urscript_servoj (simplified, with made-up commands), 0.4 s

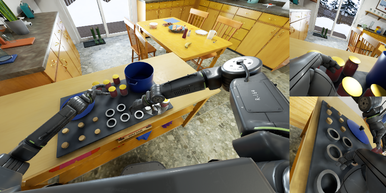R joints 91 32 -121 110 77 -24 4, 425 -7 50, 0 0 -100, 20 98 0, 66, tips 13 0 105, 20 78 106, 5 78 105, -8 34 56, -17 33 50. L joints 25 50 -41 103 22 -27 105, 594 190 100, 41 -76 -50, -88 -48 0, 67, tips 13 0 105, 20 -79 105, 5 -79 106, -9 -34 55, -18 -33 50. Torso joints 721. Base. Camera 129 -8 584, 61 -8 -79, -12 -99 0
right: servoj([1.5926, 0.5526, -2.1091, 1.9151, 1.3482, -0.4236, 0.0644])
right: rq_move(48)
right: set_thumb([0.013, 0.000, 0.105])
right: set_index([0.020, 0.078, 0.106])
right: set_middle([0.005, 0.078, 0.105])
right: set_ring([-0.008, 0.034, 0.056])
right: set_little([-0.017, 0.033, 0.050])
left: servoj([0.4369, 0.8702, -0.7172, 1.7917, 0.3784, -0.4790, 1.8412])
left: rq_move(44)
left: set_thumb([0.013, 0.000, 0.105])
left: set_index([0.020, -0.079, 0.105])
left: set_middle([0.005, -0.079, 0.106])
left: set_ring([-0.009, -0.034, 0.055])
left: set_little([-0.018, -0.033, 0.050])
set_torso([0.721])
set_base([0.000, 0.000, 0.0000])

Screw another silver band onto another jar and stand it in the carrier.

right: servoj([1.5667, 0.5514, -2.1165, 1.8964, 1.3295, -0.4087, 0.0588])
right: rq_move(57)
right: set_thumb([0.013, 0.003, 0.105])
right: set_index([0.020, 0.076, 0.106])
right: set_middle([0.005, 0.075, 0.105])
left: servoj([0.4372, 0.8399, -0.7231, 1.7604, 0.3615, -0.4683, 1.8340])
left: rq_move(43)
left: set_thumb([0.012, 0.000, 0.104])
left: set_index([0.020, -0.079, 0.106])
set_base([0.000, 0.000, 0.0001])
